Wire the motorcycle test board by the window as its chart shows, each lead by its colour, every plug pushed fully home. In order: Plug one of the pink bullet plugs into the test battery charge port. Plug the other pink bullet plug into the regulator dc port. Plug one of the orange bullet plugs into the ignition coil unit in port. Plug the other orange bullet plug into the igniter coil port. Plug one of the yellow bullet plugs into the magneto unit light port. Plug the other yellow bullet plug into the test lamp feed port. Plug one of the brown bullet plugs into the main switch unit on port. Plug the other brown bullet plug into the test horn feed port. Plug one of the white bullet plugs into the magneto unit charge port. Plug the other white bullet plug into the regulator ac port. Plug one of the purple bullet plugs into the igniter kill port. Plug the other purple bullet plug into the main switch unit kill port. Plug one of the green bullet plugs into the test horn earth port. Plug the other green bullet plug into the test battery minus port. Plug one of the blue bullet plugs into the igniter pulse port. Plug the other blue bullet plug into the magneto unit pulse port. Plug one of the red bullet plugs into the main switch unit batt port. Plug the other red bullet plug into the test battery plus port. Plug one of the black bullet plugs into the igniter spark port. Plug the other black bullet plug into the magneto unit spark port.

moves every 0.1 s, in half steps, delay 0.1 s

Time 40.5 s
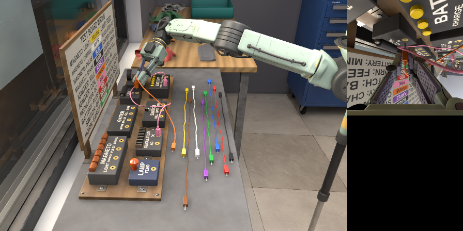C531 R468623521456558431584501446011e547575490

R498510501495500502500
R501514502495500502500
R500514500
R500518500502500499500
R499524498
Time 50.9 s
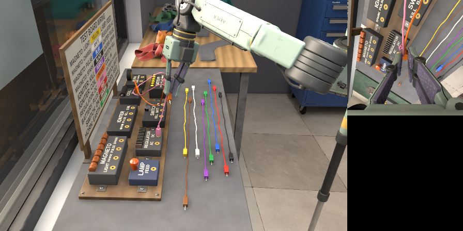C531 R498601458473596489586529543011e573560399

R475468546527480521500
R470476551527480521500e479536498
R469486549527480521500e473550499
R464500547529478520500
R461506546527478521500
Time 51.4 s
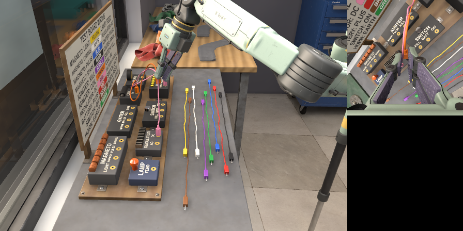C531 R490594471456589506568529568011e569568399

R462514543527480521500
R462524543527480521500
R463530539527480521500
R465536535527480521500e492530497
R467544528527478521500e495532494
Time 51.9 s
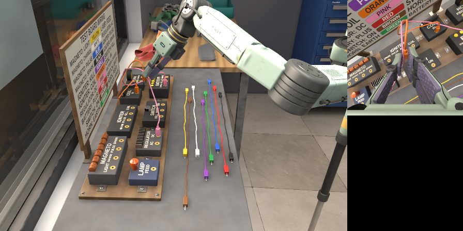C531 R480599481440578515550522584011e566574399

R469550523526478519500
R470554522526478519500
R474558520526480519500
R477566517523482518500
R481570511519486513500
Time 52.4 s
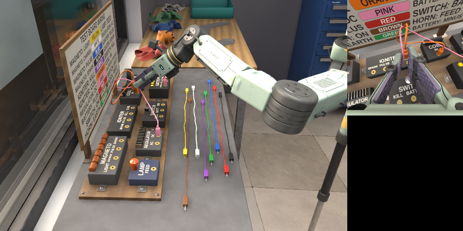C531 R472612488424562518528507596011e563586399

R488556508510492509500
R495540504
R499520503
R500508500
hold
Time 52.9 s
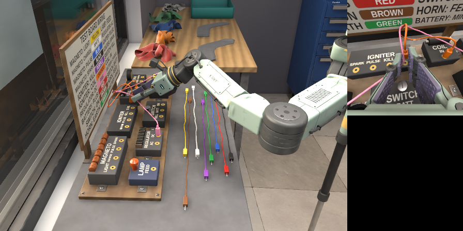C531 R469625489418555518521500598011e562599399

hold
R500492500498496496500
R501484502499490494500
R502484504497480488500
R502488505494472483500
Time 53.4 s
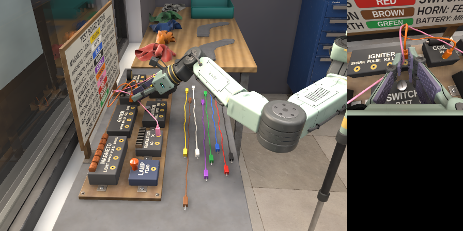C531 R469624489419556515518499598011e561597400

R499494507494468481500
R499500507494470481500
R499508507495478485500
R500512504496486491500
R499510503
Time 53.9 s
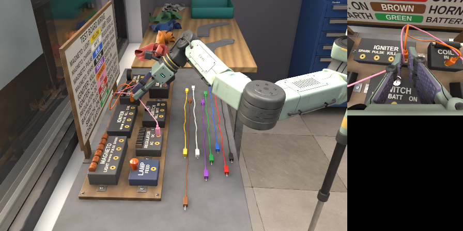C531 R469623491428569492492503600011e551591414

hold
hold
hold
R501504502502500499500
R499508503503500501500
R498510501
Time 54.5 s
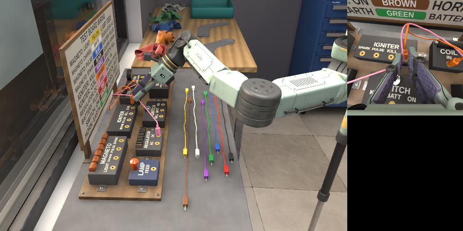C531 R469625491429569491490503599011e551591415

R498514501502502499500
R499518503501502497500
R498522501499500494500
R498530501
R498532501
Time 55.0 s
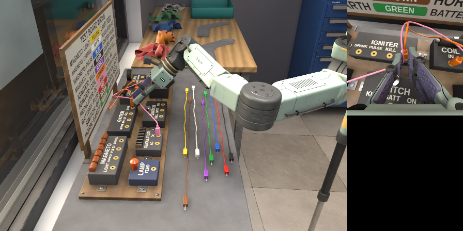C531 R469628491429570492490502600011e551593415

R498530501500502496500
hold
hold
R498514501498500496500
R500506500499500498510
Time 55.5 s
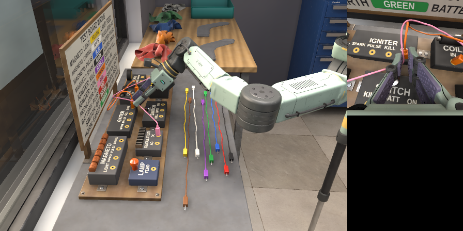C531 R469629491428569492491502600011e551594414

R500504500499500498507
R500502500
hold
hold
hold
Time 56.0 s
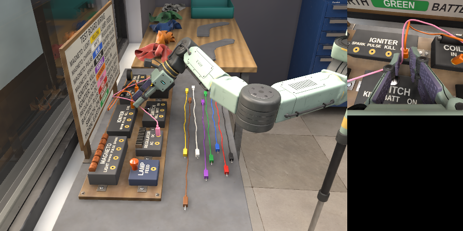C531 R469630491428569491490503600019e551594414

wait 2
R512484501e503482497
R522464501500502500500
R532436492501508502500
R534418478502516504500
R536416458502524505503
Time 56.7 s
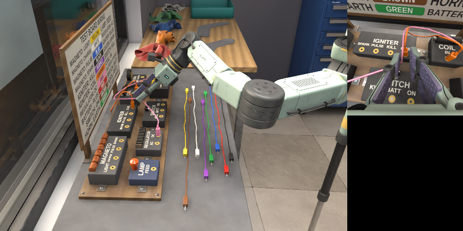C531 R473623491428569493493502600018e553590412

R536424442503528507500
R538436428503530507500
R538450419501530508500
R537466411501528508500
R538480404503528507500
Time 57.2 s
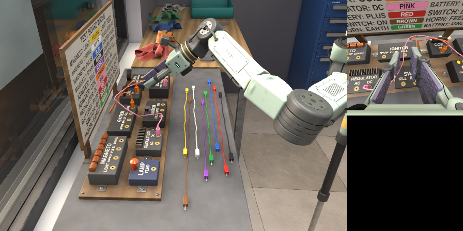C531 R483604476424563514517500598021e572588391

R537498407503530507500
R536516405503530507500
R531538414503530507500
R527558424503528507500
R519570445502524505500
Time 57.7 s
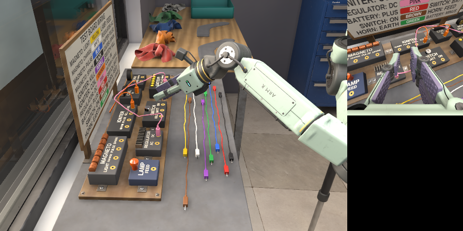C531 R493605452426557535543499590021e601605374

R511572466502516504500
R504554485501508502500
R502536495
R501518497
hold
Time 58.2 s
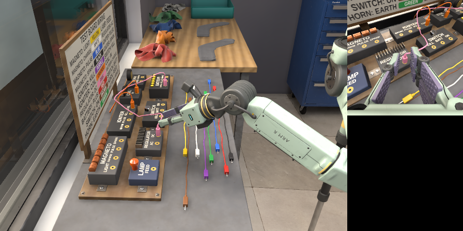C531 R496621443429554546554500584021e613621374

R500500500
hold
R499502503
R490518507
R480532513
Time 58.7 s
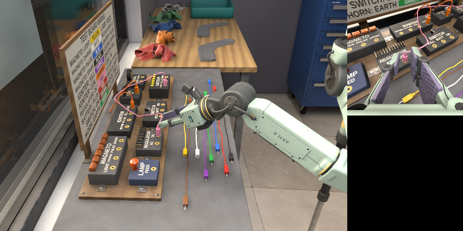C531 R496622443429554545554500584021e613622374

R478530514
R483522512
R488514508
R491508504
hold
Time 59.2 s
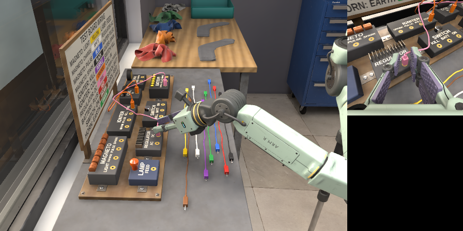C531 R491628446429554545554500584021e609625376

R498504501
R500504500499500498479
hold
hold
hold
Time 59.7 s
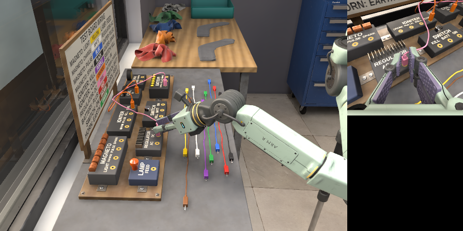C531 R491628446430554545554500584014e608625376

hold
hold
R498502501
R496504502497500499500
R496508502497500497500
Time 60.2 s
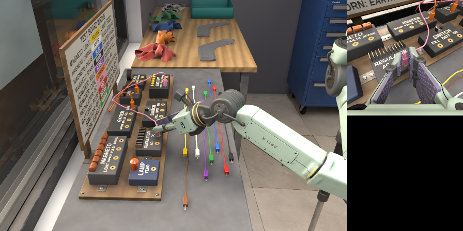C531 R491628446430555545554500584012e608624376

R496516502
R496524502498500496500
hold
R495524502
hold
hold
